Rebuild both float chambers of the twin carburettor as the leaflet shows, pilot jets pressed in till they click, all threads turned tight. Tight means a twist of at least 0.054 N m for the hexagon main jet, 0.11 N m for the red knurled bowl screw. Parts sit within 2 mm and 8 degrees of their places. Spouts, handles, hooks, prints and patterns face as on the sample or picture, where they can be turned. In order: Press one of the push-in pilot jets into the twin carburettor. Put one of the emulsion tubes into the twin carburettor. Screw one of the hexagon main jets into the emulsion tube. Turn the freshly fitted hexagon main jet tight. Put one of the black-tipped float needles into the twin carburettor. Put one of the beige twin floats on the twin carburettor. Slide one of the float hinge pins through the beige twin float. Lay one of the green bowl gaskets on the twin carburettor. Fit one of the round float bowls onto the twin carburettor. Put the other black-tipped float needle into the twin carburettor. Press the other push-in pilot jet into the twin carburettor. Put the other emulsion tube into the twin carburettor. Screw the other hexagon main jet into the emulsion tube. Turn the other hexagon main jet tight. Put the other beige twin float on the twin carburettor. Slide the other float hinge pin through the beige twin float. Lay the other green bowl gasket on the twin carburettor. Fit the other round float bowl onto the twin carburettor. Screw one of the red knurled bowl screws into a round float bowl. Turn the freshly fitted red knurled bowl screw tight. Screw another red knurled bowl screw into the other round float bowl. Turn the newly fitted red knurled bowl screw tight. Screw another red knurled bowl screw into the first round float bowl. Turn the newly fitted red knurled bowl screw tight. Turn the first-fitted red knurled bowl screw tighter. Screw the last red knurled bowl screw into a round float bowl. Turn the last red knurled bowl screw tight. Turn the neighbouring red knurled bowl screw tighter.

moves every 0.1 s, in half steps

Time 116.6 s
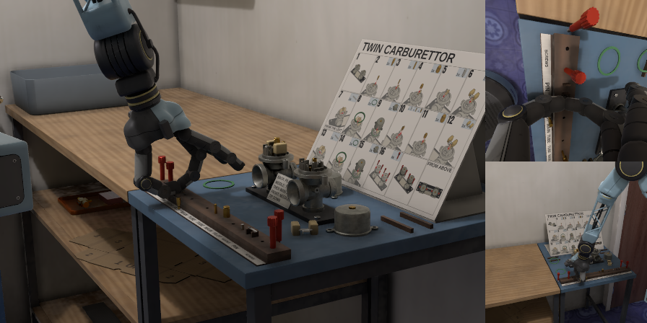C513 R474598610530594516584466543000t500488658i530610668m500505658r470610668e415429563

R495500509t500504498m500497499
Rt500504498i500501499r500501499
Ri500503498r500503498
R500500500i500502498m500494497
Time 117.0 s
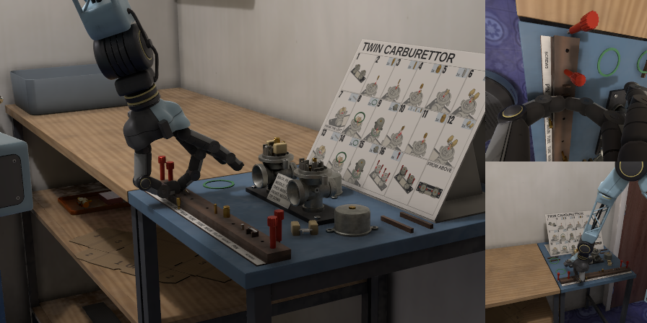C513 R474598611530594516584466543000t500488658i530610668m500506659r470610668e415429564

R501498496t500505498m500493497r500501500
R502492494t500505497i500499501m500492496r500498501
R506484496t500506497i500498501r500497502
R509476499501500498500t500505497i500493504m500493496r500494504
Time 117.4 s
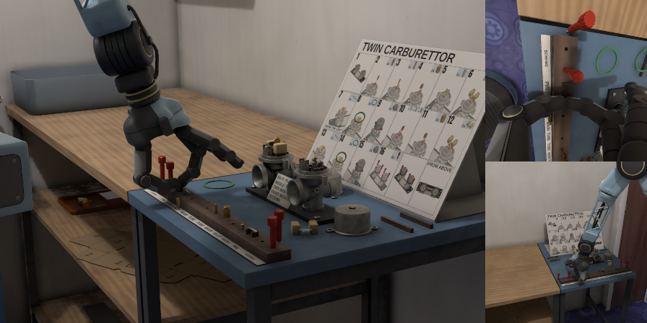C513 R474596611530594516584466543000t500488658i530608669m500506659r470608669e415428562

R518468504505500491500t500501499i500492505m500499499r500492505
R533462509510500482500i500497502r500496502
R546456515512500475500i500502499r500501499
R555458518514500469500t500501499i500505497r500505497
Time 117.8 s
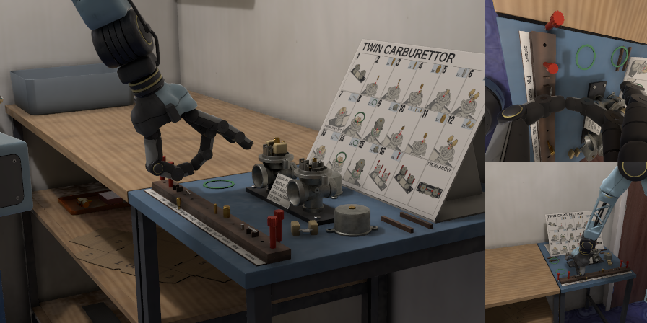C513 R482588613541589522579454541000t500487658i530605671m500507659r470604672e406427562

R559464519517500468500i500505497r500506497e392546536
R565466521520500464500i500504498r500504497e395564546
R579468523522502459500i500503498r500502498e402584555
R584470527523502455500r500501499e411602562
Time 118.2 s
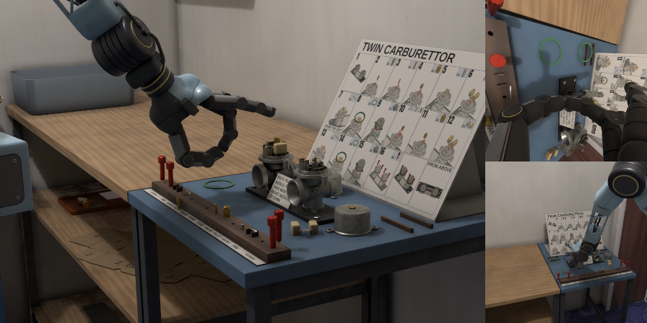C513 R496581617561573532565431533000t500487658i530609669m500507659r470609669e388437570

R580478526523500455500e425614564
R569486522519500460500e441612559
R548498515514500471500m500499499r500501500
R529504509510500482500
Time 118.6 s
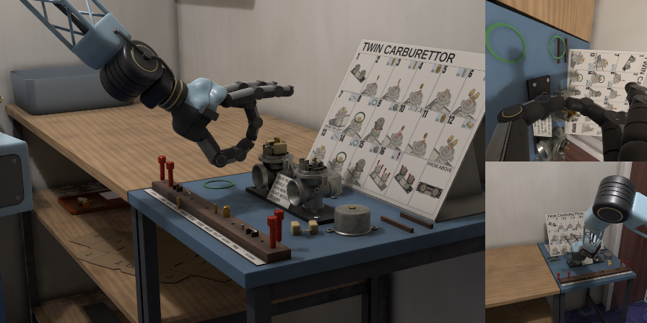C513 R509579621575553539548415524000t500487658i530610668m500507659r470611668e378456580

R512506502505500491500
R504502499t500501499
hold
Rr500500499
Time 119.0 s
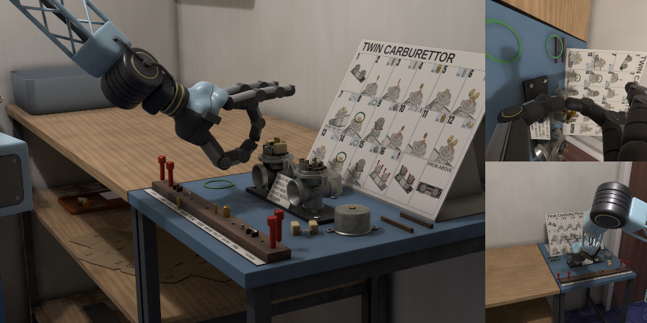C513 R510579621576551540545414523000t500487658i530610668m500508659r470611668e376460582

hold
Rr500500499
R503500497r500501500
R507502490m500498499r500500501
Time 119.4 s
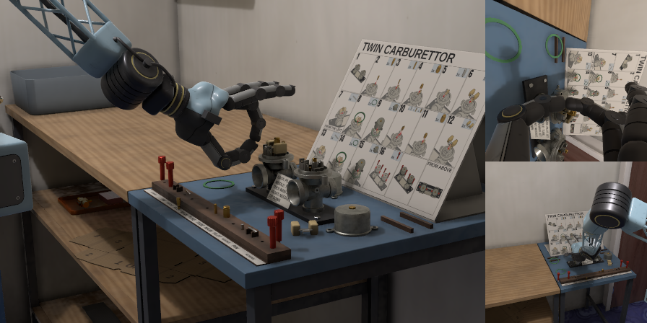C513 R510579621576551540545414523000t500487658i530610668m500508659r470611667e376460582

R513504485
R511504487r500499501
R507502490r500500499
R505500491r500501499
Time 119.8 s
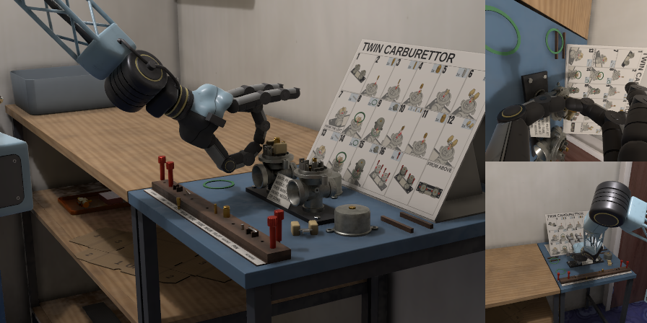C513 R512580619576551540545414523000t500487658i530610668m500508659r470610668e379460583

R505500491r500500499
R506500489
R505500491
R504500493
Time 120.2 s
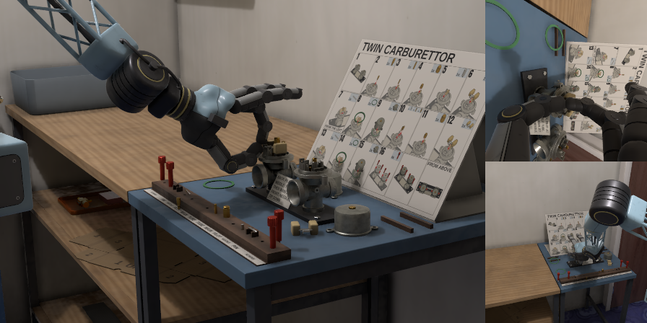C513 R513580617576551540545414523000t500487658i530610668m500508659r470610667e381459583

hold
Rt500503498m500496498r500500501
Rt500501499i500499501m500498499r500499501
hold
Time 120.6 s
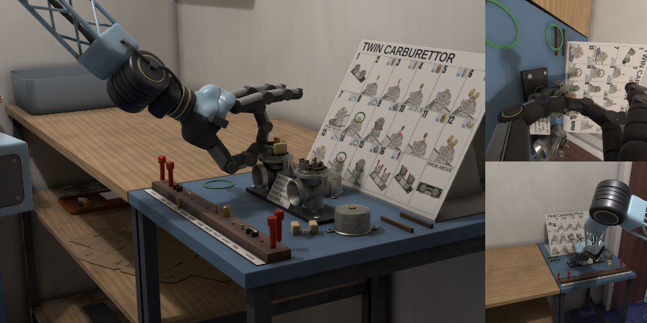C513 R513580617576551540545414523000t500487657i530610668m500507659r470609668e381459583

Rt500499500i500502499m500501500r500501499
Rt500496500i500508494m500505501r500509494
Rt500493500i500513490m500509501r500513491
R500500500i500513490m500509501r500512491
Rt500494501r500507494
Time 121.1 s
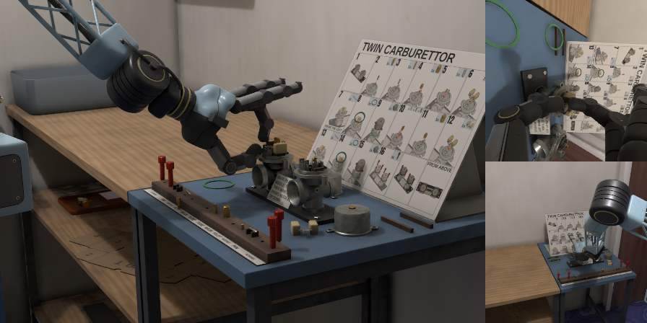C513 R513580617576551540545414523008t500483657i530621660m500515660r470621660e381459583

hold
Rt500497502m500501500
Rr500503497
Rm500499500r500503497
Rt500498502
hold
R499502502t500497502m500501500
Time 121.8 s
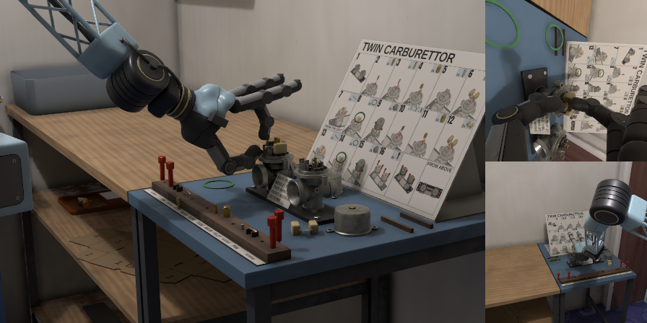C513 R513579617576551540545414523012t500481657i530625657m500517660r470622659e381459583

R498502508r500504496
R495500515499498502500
R493496523498494514500t500497502e528462486
R493488523493494523500e557426468
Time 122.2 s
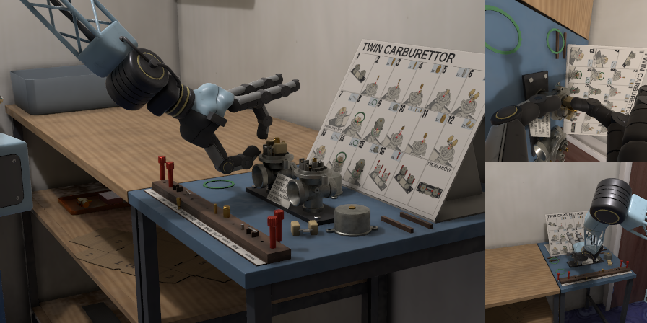C513 R512580619574554541548416525015t500479659i530625657m500518660r470622659e382457582

R497476516484502529500t500500501e559408454
R500470506475514526500t500501499e542420455
R501466504469526517500t500502499
R498470506468534509500
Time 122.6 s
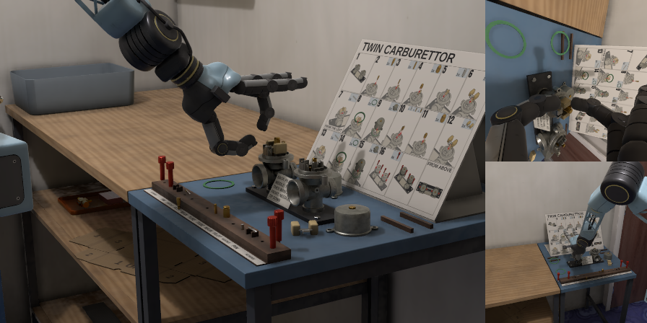C513 R511575621566570526563429531016t500479659i530625657m500518660r470622659e389443574

R494472506472534503500t500501499
R487478502481522507500
R477486493492506512500
R459500483496496524500
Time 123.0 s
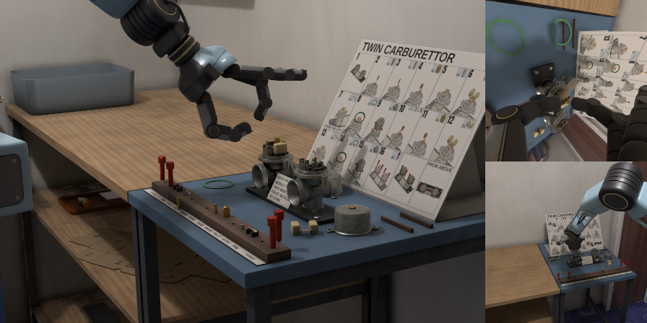C513 R509571622566575506570436530015t500480658i530625657m500518660r470622659e383445575

R438512478497494537500e577412445
R426520476496492545500e594410438
R420528474497490549500e596426443
R420536474494488551500e592448456
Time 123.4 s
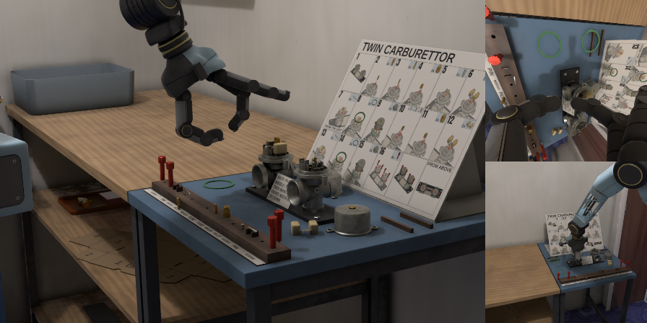C513 R494575617542590507583458536015t500480658i530625657m500518660r470622659e398429564

R421542479495486549500e592466469
R430548482495488542500
R442548483495490536500
R464542488496494526500
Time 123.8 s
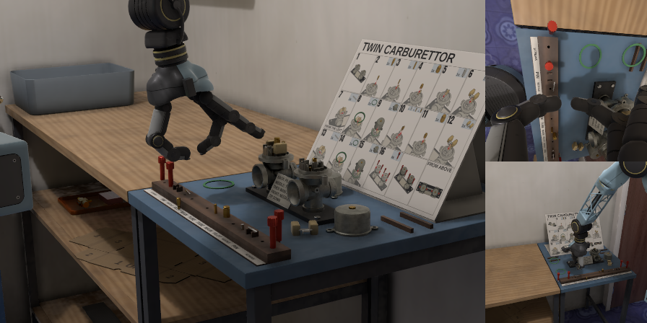C513 R479584613515599505588484544015t500480658i530625657m500518660r470622659e413425560

R483532494498496514500
R495520496500498506500
R498508499
hold
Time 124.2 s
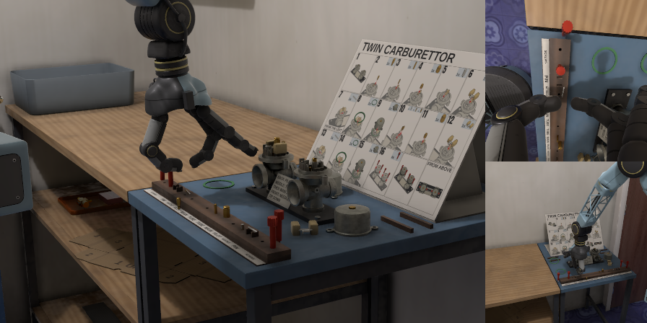C513 R477588612509600505588490546015t500480658i530625657m500518660r470622659e419426561

hold
hold
R499512502499494504500t500501500m500499500
R499524504496490507500
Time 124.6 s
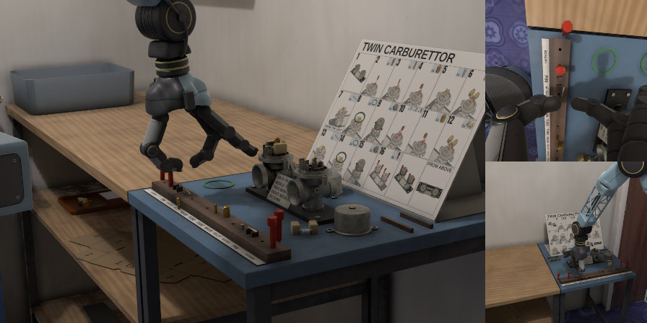C513 R477589612508600505588491547014t500480658i530625657m500518660r470622659e420427561

R499530504496488507500
R499526502496490505500
R498516499
hold
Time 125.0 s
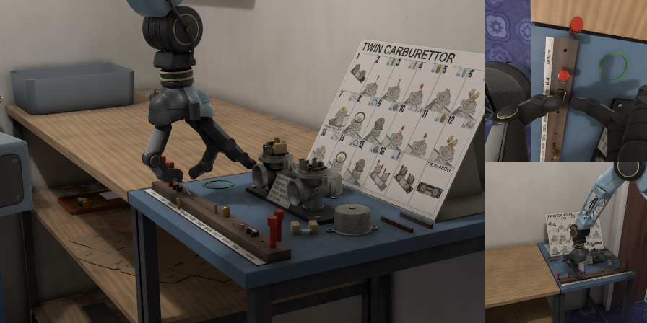C513 R476594612504600502585496553013t500481658i530625657m500517660r470622659e424430564

hold
hold
hold
R503512497
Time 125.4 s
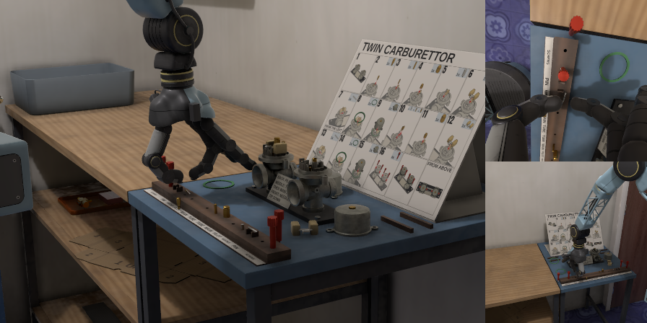C513 R476594613504600503585496553013t500481658i530625657m500517660r470622659e424430564

R504522495
R504526495
R501520498
R500514500
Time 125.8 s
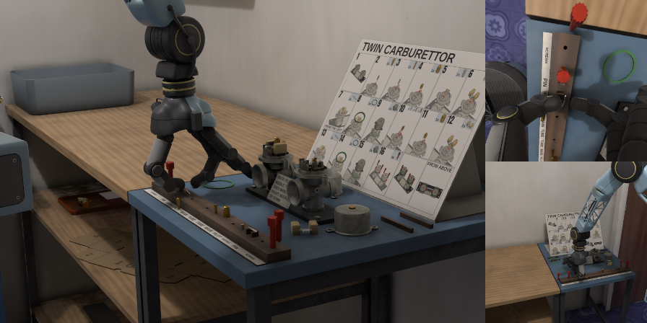C513 R477598612504600503585496553013t500481658i530625657m500517660r470622659e426433565

R500508500
hold
R500502500
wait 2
Rt500500501m500498500r500503498
